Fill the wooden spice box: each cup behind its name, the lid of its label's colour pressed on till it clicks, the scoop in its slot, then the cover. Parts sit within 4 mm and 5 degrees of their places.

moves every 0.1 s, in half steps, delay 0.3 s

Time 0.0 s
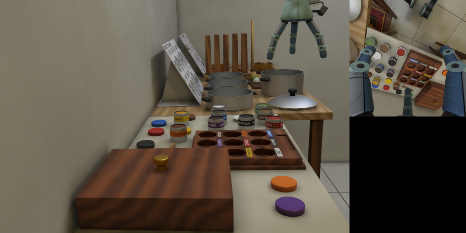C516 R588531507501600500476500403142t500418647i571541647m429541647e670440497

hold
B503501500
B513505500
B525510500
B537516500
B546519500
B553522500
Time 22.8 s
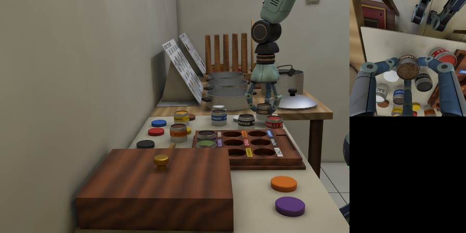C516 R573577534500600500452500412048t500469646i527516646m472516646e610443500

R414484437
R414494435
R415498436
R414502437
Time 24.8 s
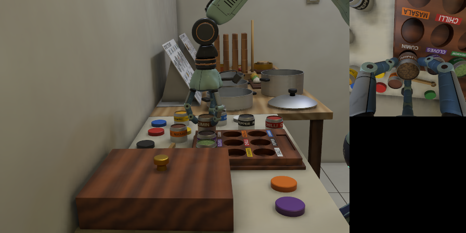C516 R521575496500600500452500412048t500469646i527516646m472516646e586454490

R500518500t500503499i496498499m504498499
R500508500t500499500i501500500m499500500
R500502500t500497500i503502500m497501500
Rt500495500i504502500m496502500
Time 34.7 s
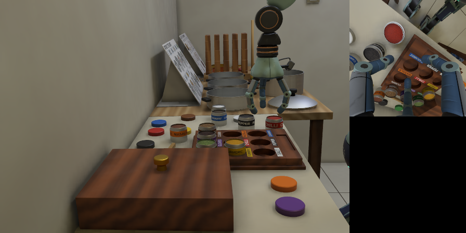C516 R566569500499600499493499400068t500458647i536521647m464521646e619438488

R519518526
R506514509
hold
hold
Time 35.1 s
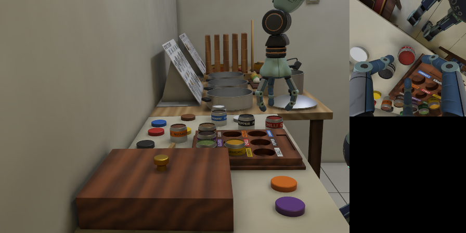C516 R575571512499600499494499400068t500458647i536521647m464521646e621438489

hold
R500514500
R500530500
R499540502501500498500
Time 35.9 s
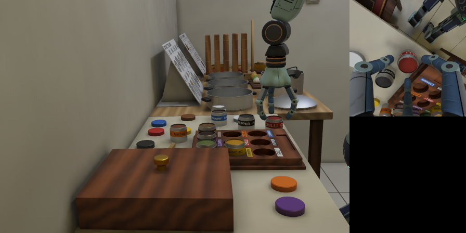C516 R576578513500600500494500400068t500458647i536521647m464521646e614440492

Rt500502501i503502501m497502501
R500502500t500510498i488493497m512493497
Rt500523491i471483486m530483486
Rt500531485i461478475m539478475
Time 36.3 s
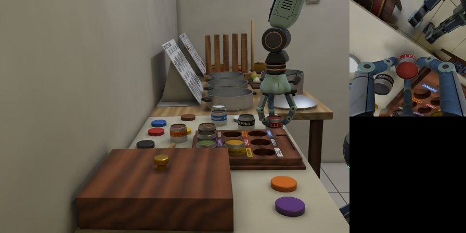C516 R576583513500600500494500400050t500466645i528516645m472516645e609442495

Rt500528487i466480479m534480479
R500496500t500523490i470483484m529483484
R499484497t500521492i473484486m527484486
R494468494t500519492i474485487m526485487
R482452484t500519493i475485488m525485488
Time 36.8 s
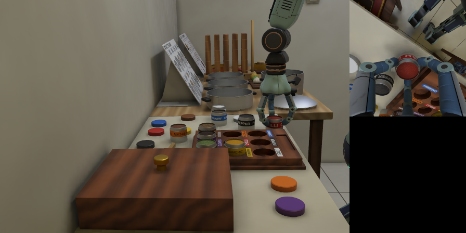C516 R576584513500600500494500400046t500469645i527515645m473516645e609442495

R467442469t500518493i476486488m524486488
R450448451m524486489
R438464438i476486489
R427480432
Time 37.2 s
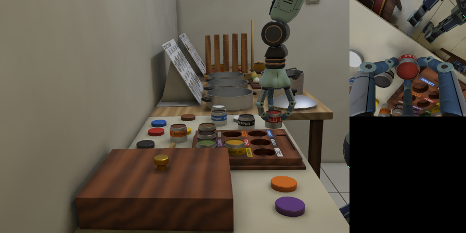C516 R574577512500600501493501400047t500468645i527515645m473516645e615440492

R424490430497500501500
R425496428
R425502425
R427506429
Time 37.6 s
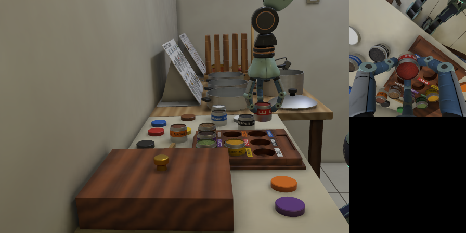C516 R563569501500600501494501400047t500468645i527515645m473516645e616439489

R432508435
R445514448
R462520463
R480518483
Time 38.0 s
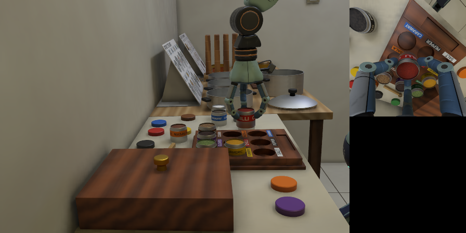C516 R545568483501600501493501400047t500468645i527515645m473516645e605443486

R493512496
R500506500
hold
Rm523485489
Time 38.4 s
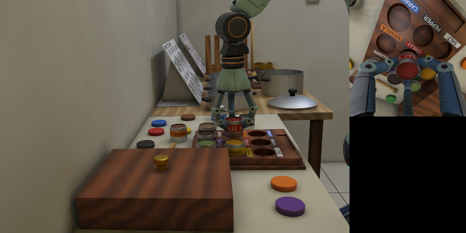C516 R537572475501600501493501400047t500468645i527515645m473516645e597447484

hold
R500502500
R502510501
R503518499
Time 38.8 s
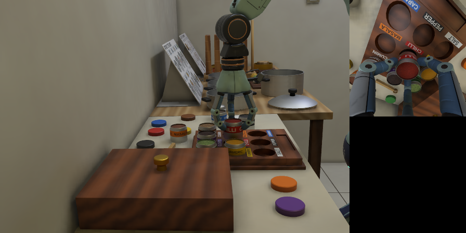C516 R536573475500600500493500400047t500468645i527515645m473515645e597447484

R501522498
R501522498
R500524500
R500524500t500514495i482489492m518489492
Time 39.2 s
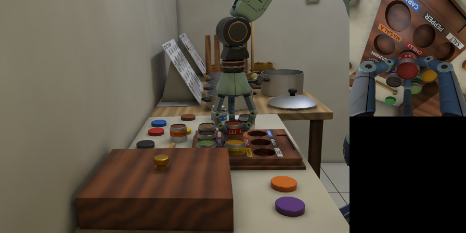C516 R537575475500600500493500400047t500468645i527515645m473515645e595448484

R500516500t500505499i494496498m507496498
R500510500t500499500i501501500m499500500
Rt500497500i502502500m497502500
Rt500496500i503502500m497502500
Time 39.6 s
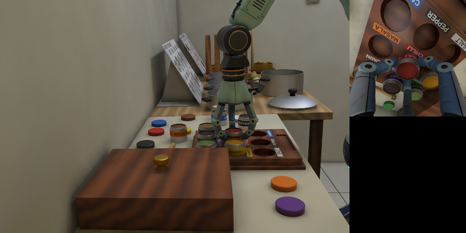C516 R537580475500600500493500400047t500468645i527515645m473515645e592450483

hold
Rt500499500i503501500m498501500
Rt500499500i503501500m498502500
Ri502501501m498502501
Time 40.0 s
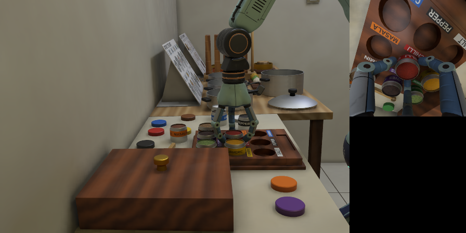C516 R537581475500600500493500400053t500465646i529517646m470517646e591450483

R500496500t500498501
R499482502i501501501
R494466506t500496500i503502500m497502500
R476450518t500497500i503502500
R457440534500502500500
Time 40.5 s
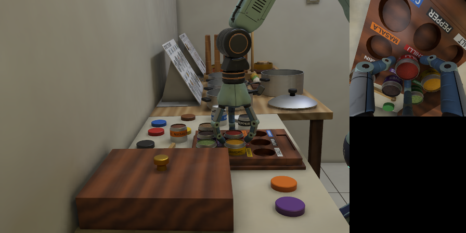C516 R537581475500600500493500400060t500462646i533519646m467519646e591450483

R439452551500506500500
R424468563500506500500
R416486567500506500500
R414496571500506500500
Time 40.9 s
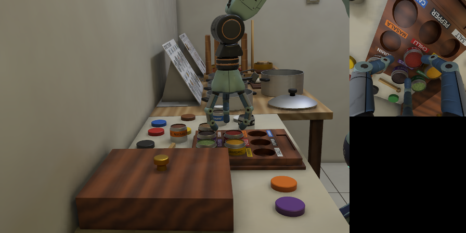C516 R532571479500600500493500400067t500459646i536520647m464521647e595448485

R415504569502504501500
R419510567502504501500
R435522553502504501500
R454528537502504501500
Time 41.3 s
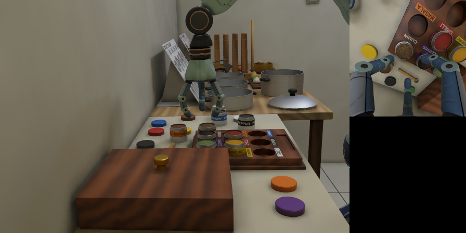C516 R514567493501600499488500401068t500458647i536521647m464521647e586454489

R478524519
R492518505
hold
hold
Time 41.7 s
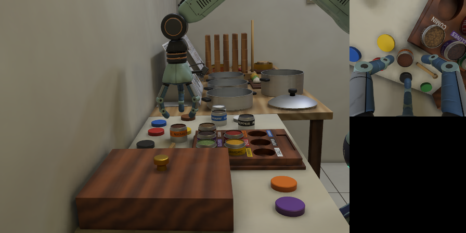C516 R500571505501600500485500401068t500458647i536521647m464521647e575465494

hold
R500514500
R500530500
R500542500
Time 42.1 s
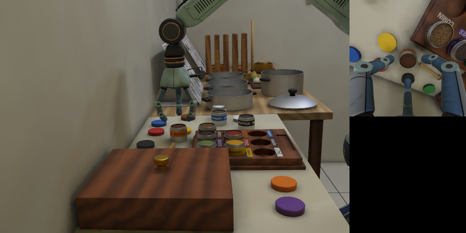C516 R499573506500600500485500401068t500458647i536521647m464521647e574466494

R498544499t500506500i495497500m505497500
R498536499499500502500t500504499i495498499m504497499
R500522500t500515496i481489494m519489494
R502510501t500504500i496498500m504498500
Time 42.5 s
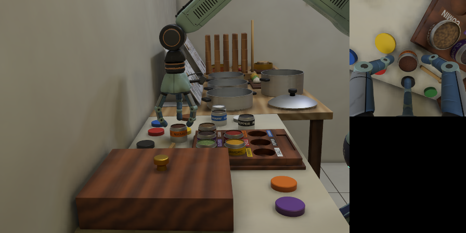C516 R499578506500600500485500401068t500458647i536521647m464521647e572468495

Rt500499502i503502502m498501502
R500502500t500511498i486492496m514492496
Rt500525490i469482484m531482484
Rt500532484i462478475m538478475
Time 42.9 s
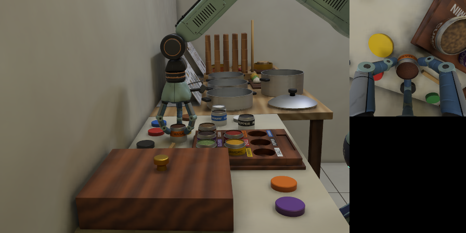C516 R499584505500600500485500401049t500467645i528516645m472516645e570471495

Rt500527487i467481480m533481480
R500496500t500522491i471483485m528484485
R501482498t500520493i473484487m526485487
R504462498t500519493i475484488m525486488
